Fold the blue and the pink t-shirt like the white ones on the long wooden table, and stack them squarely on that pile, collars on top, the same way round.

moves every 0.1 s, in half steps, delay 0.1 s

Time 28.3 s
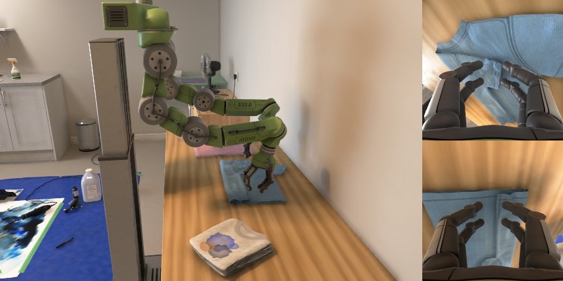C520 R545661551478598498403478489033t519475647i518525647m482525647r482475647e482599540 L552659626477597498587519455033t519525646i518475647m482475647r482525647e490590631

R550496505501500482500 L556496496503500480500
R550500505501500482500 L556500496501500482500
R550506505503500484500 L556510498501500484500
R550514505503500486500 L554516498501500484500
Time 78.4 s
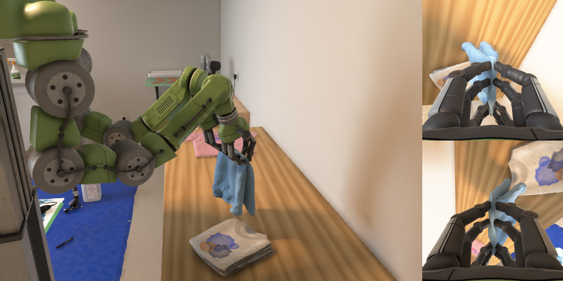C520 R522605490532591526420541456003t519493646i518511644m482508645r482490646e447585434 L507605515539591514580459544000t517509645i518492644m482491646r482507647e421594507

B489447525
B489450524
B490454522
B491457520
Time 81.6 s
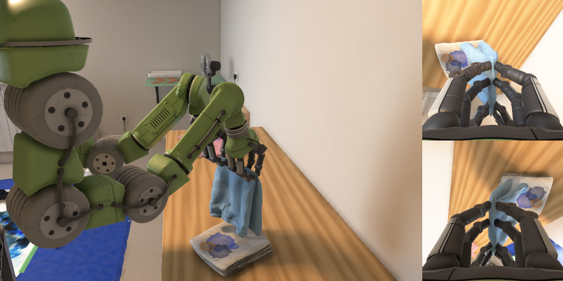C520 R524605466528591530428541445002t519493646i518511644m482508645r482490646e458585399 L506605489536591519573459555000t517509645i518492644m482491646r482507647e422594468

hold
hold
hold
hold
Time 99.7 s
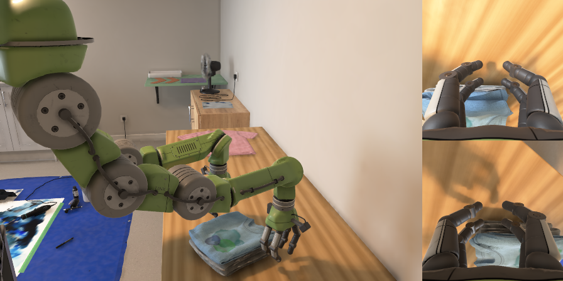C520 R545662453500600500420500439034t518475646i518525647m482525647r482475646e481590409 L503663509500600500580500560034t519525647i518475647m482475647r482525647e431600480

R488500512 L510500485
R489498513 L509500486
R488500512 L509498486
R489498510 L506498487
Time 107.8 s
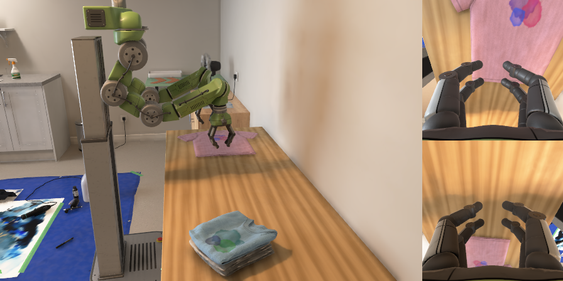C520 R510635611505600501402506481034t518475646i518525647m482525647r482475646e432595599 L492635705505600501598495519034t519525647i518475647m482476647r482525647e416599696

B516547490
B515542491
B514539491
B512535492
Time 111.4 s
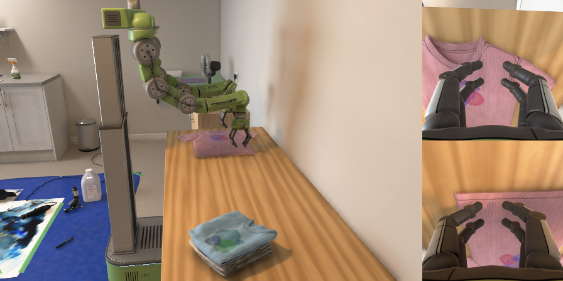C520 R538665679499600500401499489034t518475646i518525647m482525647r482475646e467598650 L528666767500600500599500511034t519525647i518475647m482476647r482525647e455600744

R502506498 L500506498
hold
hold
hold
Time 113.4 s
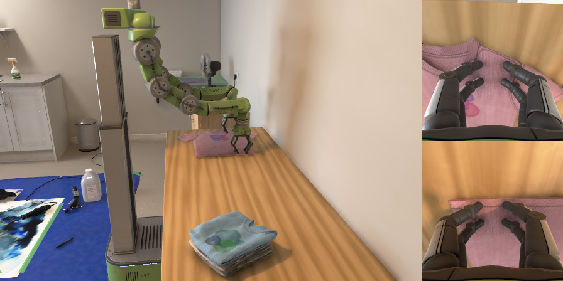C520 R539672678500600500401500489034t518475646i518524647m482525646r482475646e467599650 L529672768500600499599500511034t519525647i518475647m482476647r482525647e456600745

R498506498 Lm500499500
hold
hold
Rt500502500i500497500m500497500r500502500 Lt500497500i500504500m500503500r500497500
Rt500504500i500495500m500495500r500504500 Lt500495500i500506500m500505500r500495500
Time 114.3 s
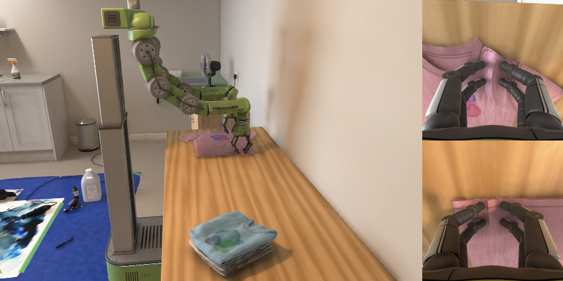C520 R539672678500600500401500489023t518480646i518519646m482519646r482480646e468599650 L529672768500600500599500511021t519518647i518481647m482481646r482519647e456600745

Rt500504500i500495500m500495500r500504500 Lt500495500i500505500m500505500r500495500
Rt500504500i500495500m500496500r500504500 Lt500495500i500505500m500505500r500495500
Rt500504500i500495500m500496500r500504500 Lt500495500i500505500m500505500r500495500
Rt500504500i500495500m500496500r500504500 Lt500495500i500505500m500505500r500495500
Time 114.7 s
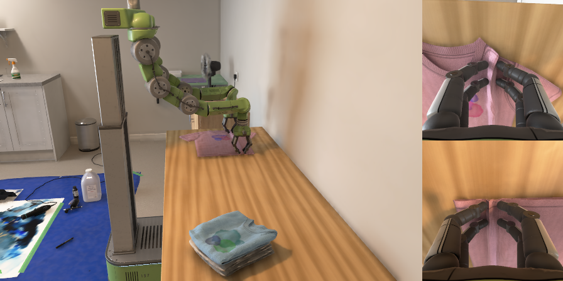C520 R539672678500600500401500489013t518485646i518514646m482515646r482484646e468599650 L529672768500600500599500511010t519512647i518486647m482487646r482513647e456600745

Rt500504500i500495500m500496500r500504500 Lt500495500i500505500m500505500r500495500
Rt500504500i500495500m500496500r500504500 Lt500495500i500505500m500505500r500495500
Rt500504500i500495500m500496500r500504500 Lt500495500i500505500m500505500r500495500
Rt500504500i500495500m500495500r500504500 Lt500494500i500506500m500505500r500495500
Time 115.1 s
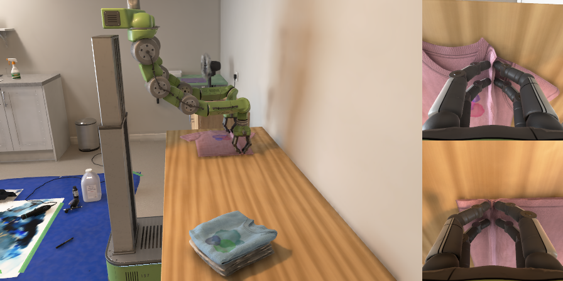C520 R539672678500600500401500489006t518489646i518511647m482511647r482488646e468599650 L529672768500600500599500511003t519508647i518489647m482491647r482509647e456600745

Rt500505500i500494500m500495500r500504500 Lt500493499i500507499m500506499r500494499
Rt500505500m500495500r500505500 Lt500498499i500502499m500507499r500492499
Rt500505500i500499499m500495500r500505500 Lm500503498
Rt500501500m500494500r500506500 Lt500490496i500512495m500511495r500489495
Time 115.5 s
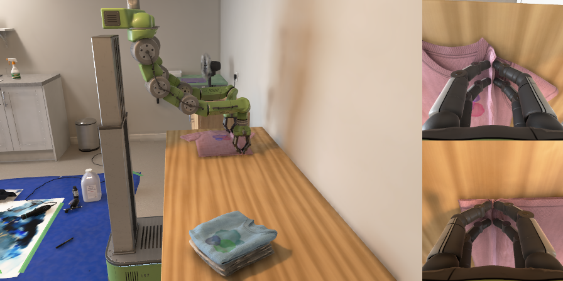C520 R539672678500600500401500489002t518492648i518510648m482508648r482490647e468599650 L529672768500600500599500511002t519507648i518489648m482490648r482508649e456600745

Rt500501499m500493499r500507499 Lt500481491i500525488m500524487r500476487
Rm500497499r500505499 Lt500473485i500536478m500536478r500466477
Rt500511495i500485494m500484492r500515493 Lt500472482i500539475m500538475r500463474
Rt500520490i500473486m500472483r500528484 Lt500472483
Rt500527484i500465477m500463474r500537475 Lr500464475
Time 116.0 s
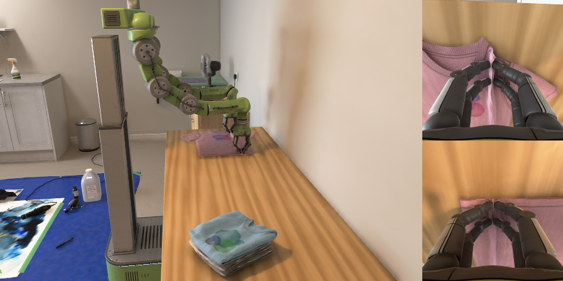C520 R539672678500600501401500489000t518493647i518509647m482507648r482491648e468599650 L529672768500600500599500511001t519506648i518489648m482491647r482508648e456600745

Rt500526485m500463475r500536476
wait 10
R494492498 L494492498
R494478498 L494476500
R496462498 L496462500
R496454498 L496452500
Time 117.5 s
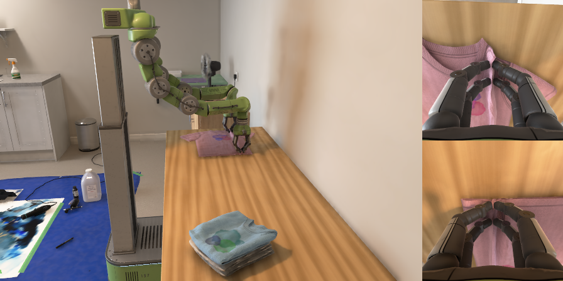C520 R539670678500600500401500489000t518493647i518509647m482507648r482491647e466599649 L529669768500600499599500511001t519506648i518489648m482491647r482508648e455600744

R494448498500498496500 L492448497500500498500
R492448497 L494446500502500494500
R492446497500500494500 L492446499502500494500
R494444498501500492500 L492446499501500492500
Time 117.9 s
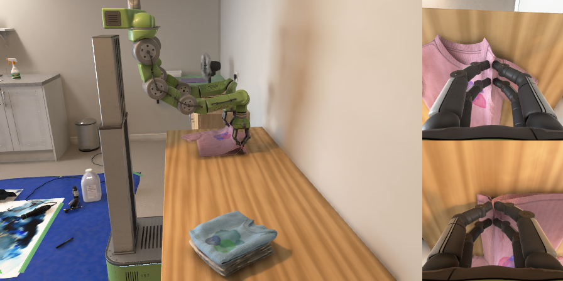C520 R538659678502600501401502488000t518493647i518509647m482507648r482491647e464598649 L528659768503600500599497511001t519506648i518489648m482491647r482508648e452600744

R492446497501500490500 L492446497501500492500
R492446497501500490500 L490446497501500492500
R490450497501500492500 L490448497501500492500
R490454497501500492500 L490454499501500492500
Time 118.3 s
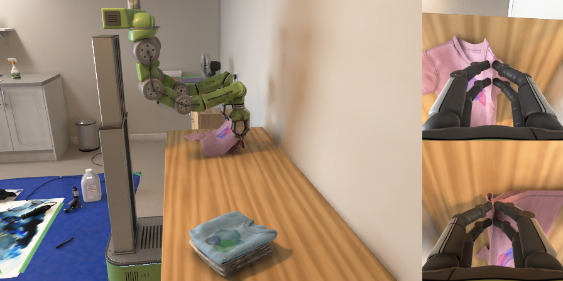C520 R537648677509600501401509489000t518493647i518509647m482507648r482491647e460598648 L526648768509600501599491511001t519506648i518489647m482491647r482508648e448599743

R490460497500500494500 L492460499501500492500
R492466497500500494500 L492464499500500494500
R494478500 L494478500
L496492498
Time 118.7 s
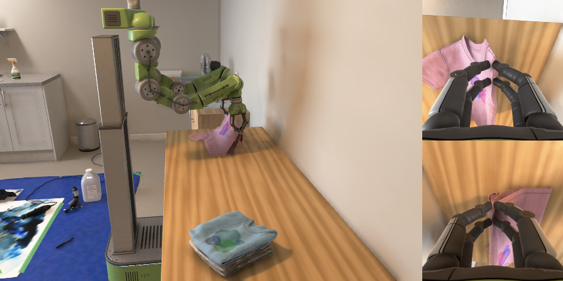C520 R535640677514599502402514489000t518493647i518509647m482507648r482491647e457597647 L525640768514599501598486511001t519506648i518489647m482491647r482508648e446598742

hold
R500500498
hold
hold
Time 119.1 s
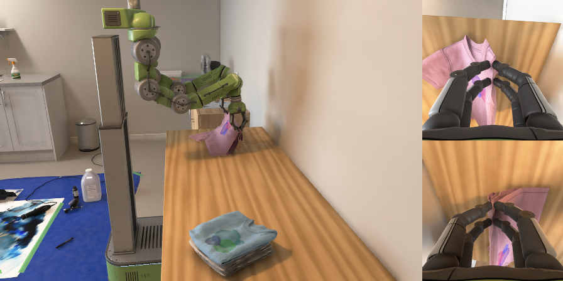C520 R535640677514599501402514489000t518493647i518509647m482507648r482491647e457597647 L525640767513599501598486511001t519506648i518489647m482491647r482508648e446598742

hold
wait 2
R498486498500500496500 L498484500502500496500
R498470498501500492500 L498470500503500492500
R496460498501500490500 L498460498501500490500m500537476
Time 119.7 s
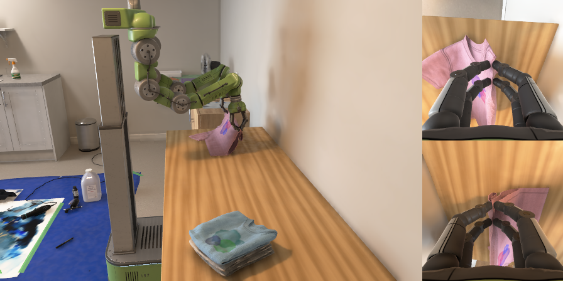C520 R535636677517598502402517489000t518493647i518509647m482507648r482491647e457597647 L525636768517599502598483511001t519506648i518489647m482491647r482508648e445598742

R496458498501500490500 L496458498501500488500
R498454498501500488500 L498452500501500488500
R500452500503500488500i500465478 L500452500501500488500
R502450500503500486500 L502450498501500486500
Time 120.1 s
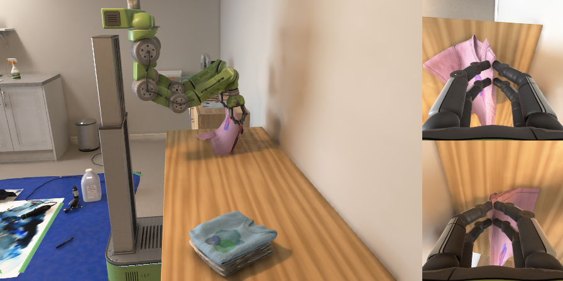C520 R535628677524597503404524489000t518493647i518509647m482507647r482491647e455596646 L525628768524597502596476511001t519506648i518489647m482491647r482508648e443597742

R502448498501500486500 L500448498503500486500
R500446498501500486500 L500446498503500486500r500463475
R500444498501500486500 L502444500501500486500
R502444500501500484500 L502444500501500484500
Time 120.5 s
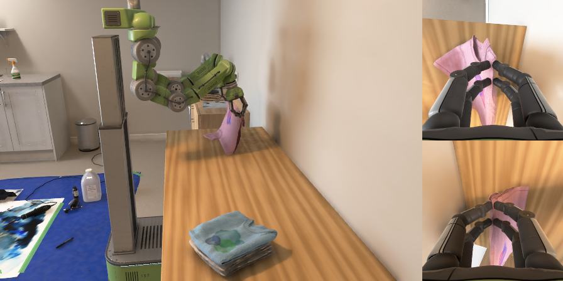C520 R536617677534594504407534489000t518493647i518509647m482507647r482491647e453594646 L526617768534594504593466510000t519506648i518489647m482491647r482508648e442596742

R504444500503500484500 L504442500501500484500
R506442500503500484500 L506440500503500484500i500538476
R508440499501502484500 L508438501503500482500
R512438499501502482500 L510438499501500482500
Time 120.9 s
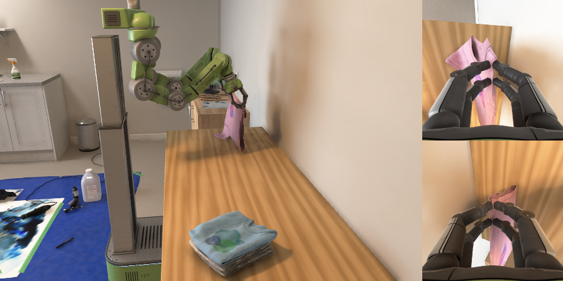C520 R538605678544589505411545490000t518493647i518509647m482507647r482491647e453593647 L528605768545589505589455510000t519506648i518490647m482492647r482508648e442595742

R514436499501500482500 L514436501501500482500
R518440501503500482500 L518440501501500482500
R522444502503500482500 L520444501503500482500
R524452502501500482500 L524452502501500484500
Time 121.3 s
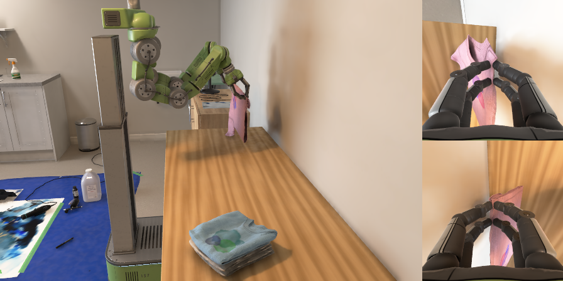C520 R543593678555583506417556491000t518493647i518509647m482507647r482491647e455590648 L532593768556583506582444509000t519506648i518490647m482492647r482508648e445593744

R524460502501500484500 L526458502501500484500
R528466502501500484500 L528466502501500484500
R532470502501500486500 L530470502503500486500
R536474502503500488500 L536474502503500488500
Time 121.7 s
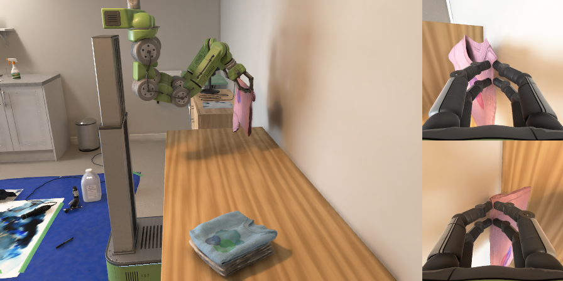C520 R549585679564577507424564491000t518493647i518509647m482507647r482491647e458589650 L539585769564577507576436508000t519506648i518490647m482492647r482508648e448592745

R538478503503500490500 L540478503501500490500
R540482503501500490500 L540482503501500490500
R540484503501500490500 L540484503501500490500
R538488503501500490500 L538486503501500490500
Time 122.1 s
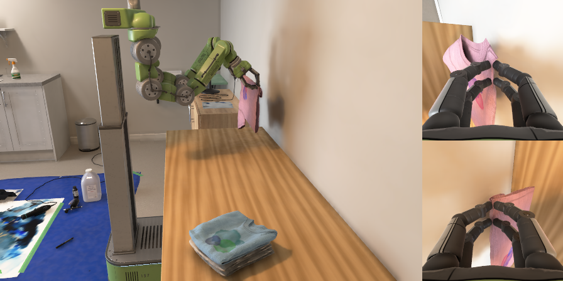C520 R558581680569572507428569492000t518493647i518509647m482507647r482491647e463588651 L548582770569573507572431508000t519506648i518490647m482492647r482508648e454590746

R534492502503500490500 L534490502503500490500
R520494499 L518494501
hold
hold
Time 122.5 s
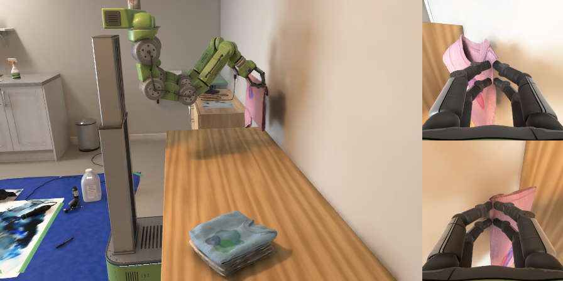C520 R563580680571570508431572493000t518493647i518509647m482507647r482491648e465588652 L553580771571570508569428507000t519506648i518490647m482492646r482508648e456590747

L496498498
hold
hold
hold
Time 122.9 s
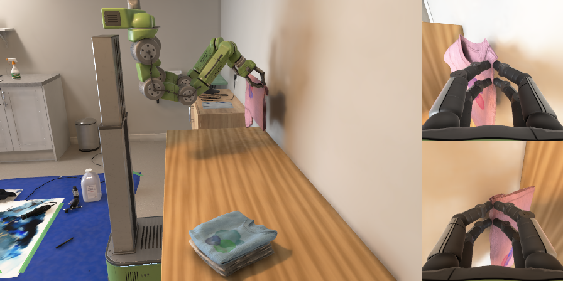C520 R563580680571569508431572493000t518493647i518509647m482507647r482491648e465588652 L553580771571570508569428507000t519506648i518490647m482492646r482508648e456590747

B500498500
B500493500
B501485500
B501477500
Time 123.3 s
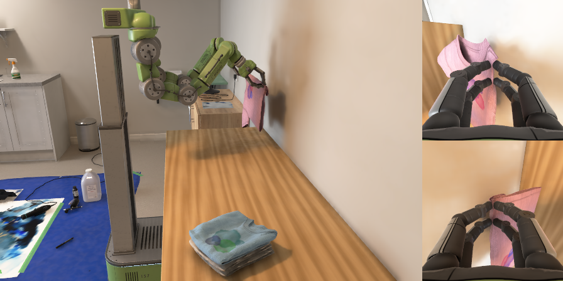C520 R563580679571569508431572492000t518493647i518509647m482507647r482491648e466588649 L553581769571570508569428508000t519506648i518490647m482492646r482508648e456590744

B501469500
B502461500
B502454500
B502448500
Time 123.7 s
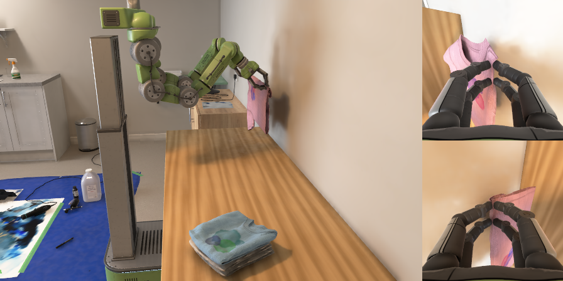C520 R566580660571570508431572493000t518493647i518509647m482507647r482491648e468588633 L556581750571570508569428507000t519506648i518490647m482492646r482508648e459590729

B502444500
B503439500
B503435500
B503432500
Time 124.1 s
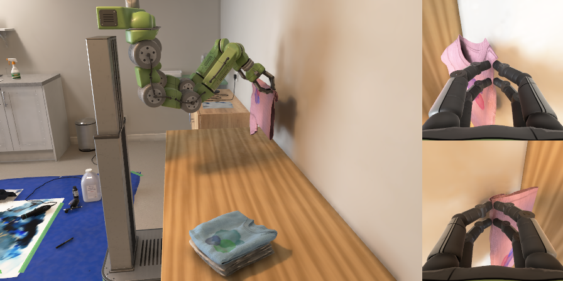C520 R570580639571569508431572493000t518493647i518509647m482507647r482491648e472588609 L560581729571570508569428507000t519506648i518490647m482492646r482508648e463590704

B503430500
B503429500
B503429500
B503430500
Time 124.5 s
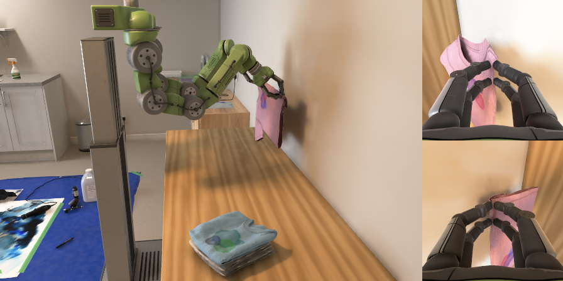C520 R575580609571570508431572493000t518493647i518509647m482507647r482491648e477588580 L565580699571570508569428507000t519506648i518490647m482492646r482508648e467590676

B503432500
L498498502 B503434500
B503438500
B503444500
